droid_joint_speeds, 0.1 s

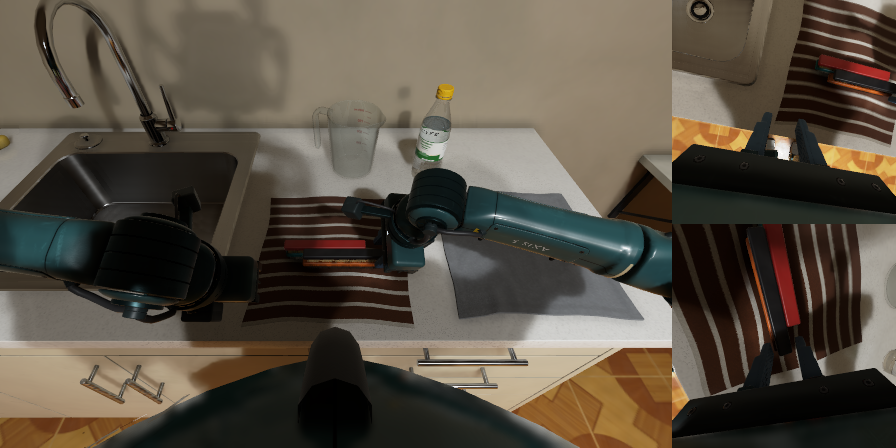R joints 59 37 -75 115 -130 80 -18, 449 -81 956, 34 18 -92, 94 0 35, 32. L joints 83 47 -98 144 -128 90 98, 341 144 1013, 42 0 -91, -1 -100 0, 34. Torso joints 481. Base. Head 0 48. Camera 108 0 1407, 67 0 -74, 0 -100 0

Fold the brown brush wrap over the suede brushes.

[0.08, 0.10, 0.08, 0.13, 0.13, 0.10, -0.01, 0.71, -0.02, -0.02, -0.01, -0.03, -0.02, -0.01, 0.00, 0.69, 0.000, 0.000, 0.000, 0.00, 0.00, 0.00]
